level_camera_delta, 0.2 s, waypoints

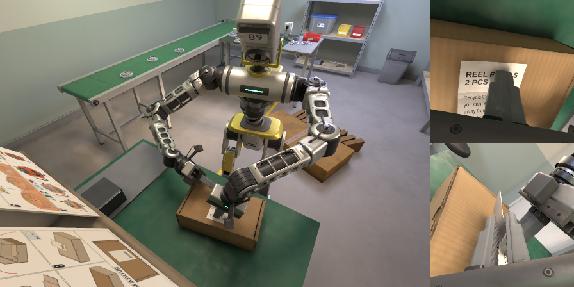R -12 592 443, 80 16 -58, -16 -87 -47, 10. L -9 635 370, -33 94 11, -88 -35 33, 0. Base. Camera 730, -2 66 75, 100 3 0

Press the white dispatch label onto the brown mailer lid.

R481496515500500500500 L501507500500500499501 B500500500
